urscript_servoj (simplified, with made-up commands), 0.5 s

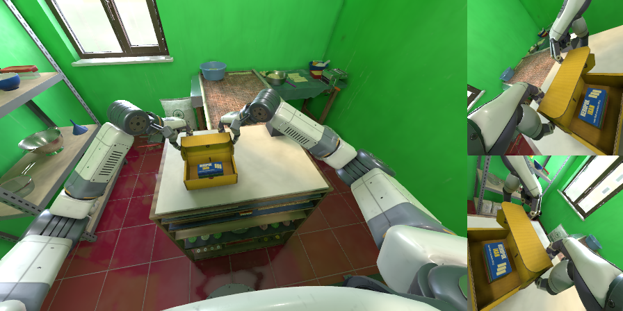R joints 63 33 -55 101 58 -69 16, 607 -63 178, 11 9 -99, 75 64 14, 37, tips 14 21 125, 24 72 125, 6 73 126, -10 40 66, -21 39 59. L joints 51 30 -35 104 51 -80 9, 604 109 178, 12 -8 -99, -79 59 -14, 37, tips 14 -21 124, 24 -73 125, 6 -73 126, -10 -40 66, -21 -39 60. Torso joints 719. Base. Head -9 46. Camera 130 -12 572, 69 -10 -72, -15 -99 0
right: servoj([1.1081, 0.5802, -0.9520, 1.7630, 1.0094, -1.2083, 0.2837])
right: rq_move(157)
right: set_thumb([0.014, 0.021, 0.125])
right: set_index([0.024, 0.072, 0.125])
right: set_middle([0.006, 0.073, 0.126])
right: set_ring([-0.010, 0.040, 0.066])
right: set_little([-0.021, 0.039, 0.059])
left: servoj([0.8818, 0.5190, -0.6086, 1.8171, 0.8879, -1.4043, 0.1505])
left: rq_move(157)
left: set_thumb([0.014, -0.021, 0.124])
left: set_index([0.024, -0.073, 0.125])
left: set_middle([0.006, -0.073, 0.126])
left: set_ring([-0.010, -0.040, 0.066])
left: set_little([-0.021, -0.039, 0.060])
set_torso([0.719])
set_base([0.000, 0.000, 0.0000])
set_head([-0.1486, 0.8008])

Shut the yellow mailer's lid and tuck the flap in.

right: servoj([0.9154, 0.6824, -0.9381, 1.9788, 0.8272, -1.0451, 0.3999])
right: rq_move(161)
right: set_thumb([0.015, 0.022, 0.124])
right: set_index([0.024, 0.072, 0.126])
left: servoj([0.6494, 0.5996, -0.5692, 2.0256, 0.7859, -1.2212, 0.2024])
left: rq_move(160)
left: set_thumb([0.017, -0.022, 0.124])
left: set_ring([-0.010, -0.040, 0.065])
left: set_little([-0.021, -0.040, 0.060])
set_base([0.000, 0.000, 0.0002])
set_head([-0.1465, 0.8006])
